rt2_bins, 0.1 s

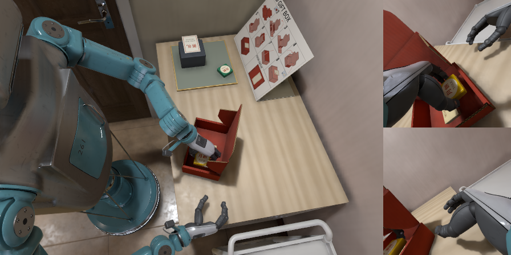R 505 -192 892, 44 87 -25, 89 -45 0, 48, tips 15 15 125, 22 78 126, 4 79 126. L 483 -26 903, 0 0 -100, -94 34 0, 53, tips 15 -13 124, 21 -81 125, 4 -81 125. Base. Camera 413 -300 1704, 5 45 -89, 100 -9 1

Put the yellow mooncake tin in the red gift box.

0 128 128 128 128 128 128 127 128 128 128 128 128 128 128 128 128 129 128 118 128 128 128 155 128 128 128 128 128 128 128 128 128 128 128 128
